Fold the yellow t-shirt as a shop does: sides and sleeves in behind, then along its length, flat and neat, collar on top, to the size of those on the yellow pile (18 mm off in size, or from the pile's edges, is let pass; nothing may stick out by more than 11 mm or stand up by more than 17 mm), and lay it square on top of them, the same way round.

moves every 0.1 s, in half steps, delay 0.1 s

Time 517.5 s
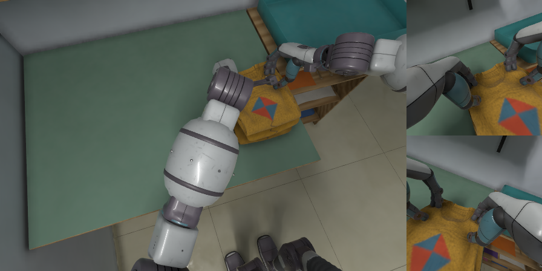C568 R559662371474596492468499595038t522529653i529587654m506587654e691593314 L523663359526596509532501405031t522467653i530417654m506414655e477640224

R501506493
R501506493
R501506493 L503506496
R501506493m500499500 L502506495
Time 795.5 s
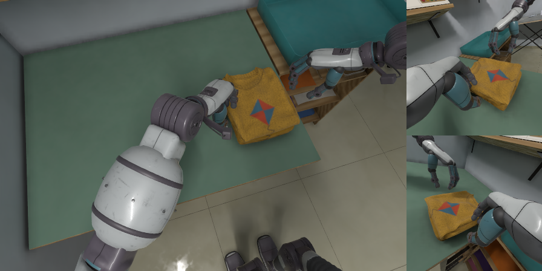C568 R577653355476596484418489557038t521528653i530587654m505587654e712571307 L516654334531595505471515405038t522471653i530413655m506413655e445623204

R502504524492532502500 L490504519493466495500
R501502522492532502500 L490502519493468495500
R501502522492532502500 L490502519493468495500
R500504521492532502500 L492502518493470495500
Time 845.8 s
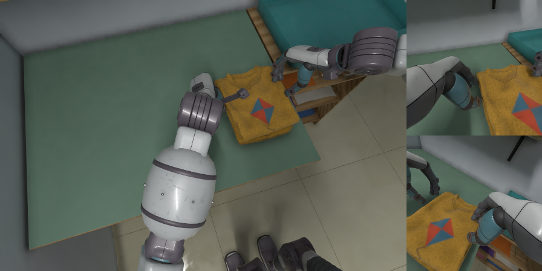C568 R562654358484598489451502587038t522529654i530587655m506587655e695588314 L510661348539591516543497410038t522471653i530413655m506413655e473641206

R496522497501498497500
R501528497500498500500
R500526500
R500516500
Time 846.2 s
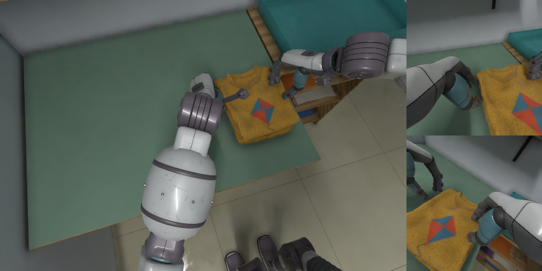C568 R562657358486598489449502586038t522529654i530587655m506587655e694589313 L510661348539591516543497410038t522471653i530413655m506413655e473641206

R500506500
hold
hold
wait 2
R500490500
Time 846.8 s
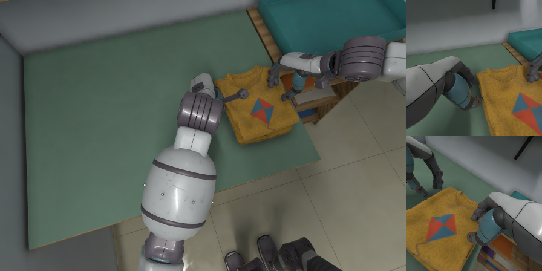C568 R562660358486598489449502586038t522529654i530587655m506587655e694590313 L510661348539591516543497410038t522471653i530413655m506413655e473641206

R500480500
R498474501
R497476499500502500500
R494484497502504499500
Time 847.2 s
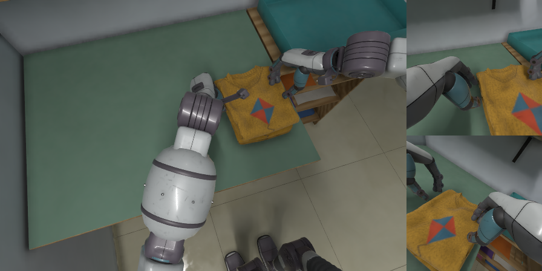C568 R561655358486598490449502586038t522529654i530587655m506587655e694589313 L510661348539591516543498410038t522471653i530413655m506413655e473641206

R486494491501508497500e486506508
R475498484503510496500e473518510
R465498478503512496500e464530510
R458504468503512496500e455540508
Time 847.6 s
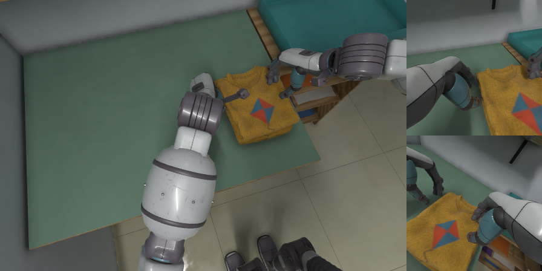C568 R557654355487599492456502590038t522529654i530587655m506587655e689593315 L510661348539591516543497410038t522471653i530413655m506413655e473641206

R454500468503512496500e448540509
R457498471504512495500e447536508
R462500475504512495500
R472500481503510496500
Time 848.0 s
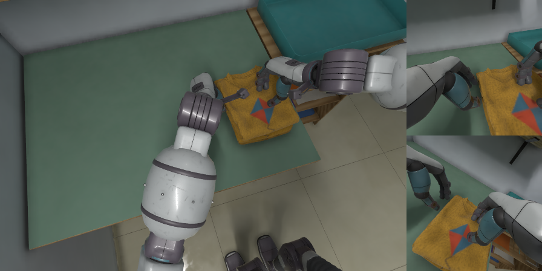C568 R548654349489599495464501593038t522529654i530587655m506587655e681599316 L510661348539591516543498410038t522471653i530413655m506413655e473641206

R483504489501508497500
R493514495
R496524497
R499528498
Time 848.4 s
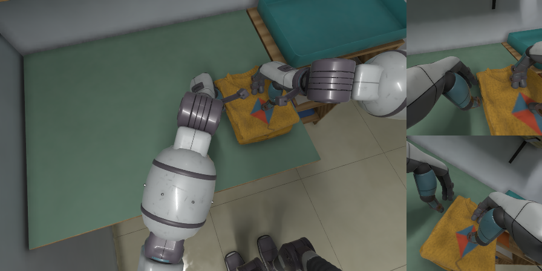C568 R545656347490599496468500595038t522529654i530587655m506587655e675604317 L510661348539591516543497410038t522471653i530413655m506413655e473641206

R500524500
R500514500
hold
hold
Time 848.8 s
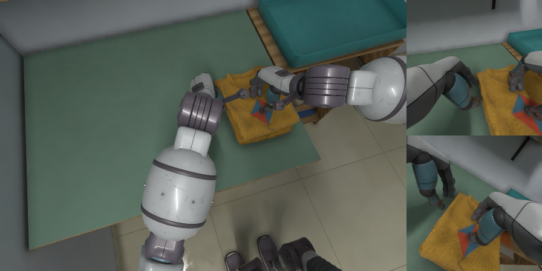C568 R545660347490599496468500595037t522529654i530587655m506587654e675606315 L510661348539591516543498410038t522471653i530413655m506413655e473641206

Rm500501500
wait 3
R500488500
R500474500
R501470502e501486511
R504476503499502503500e506486508
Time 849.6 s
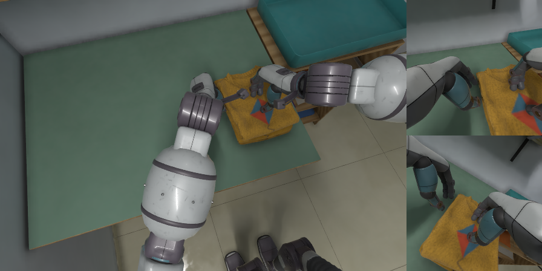C568 R545656347490599496468500595038t522529654i530587655m506587654e675604316 L510661348539591516543498410038t522471653i530413655m506413655e473641206

R510486506498502505500
R517494511496502509500
R530498522495504512500
R540498528496504514500
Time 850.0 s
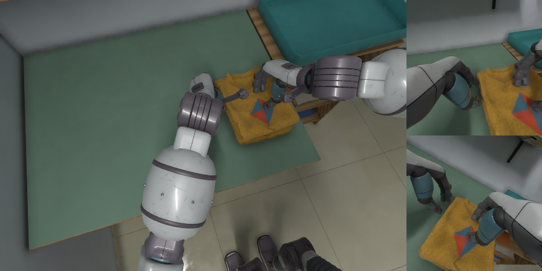C568 R547654349486599495469500595038t522529654i530587655m506587654e678602316 L510661348539591516543497410038t522471653i530413655m506413655e473641206

R550500534496504514500
R558500541495504512500
R562500544493504513500e565456481
R562500544494504514500e562452480
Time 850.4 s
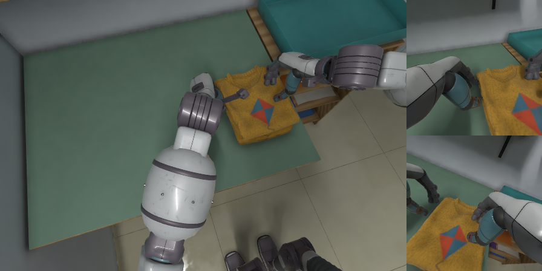C568 R557653356477597492472501596038t522529654i530587655m506588654e691596311 L510661348539591516543498410038t522471653i530413655m506413655e473641206

R557500542496504514500e555458480
R552500538496504514500
R544506531497502511500
R536508524496502509500
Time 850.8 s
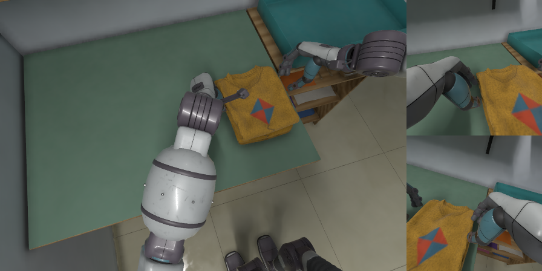C568 R570653365466593489475502597038t522529654i530587655m506588654e704586306 L510661348539591516543497410038t522471653i530413655m506413655e473641206

R526518520498504508500
R522528516498502505500
R516532509498502505500
R512524510
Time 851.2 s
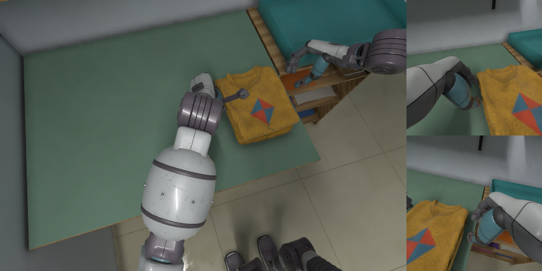C568 R575657369462592488476503597038t522529654i530587655m506588654e707585304 L510661348539591516543497410038t522471653i530413655m506413655e473641206

R507514505
R503506501
hold
R499500498
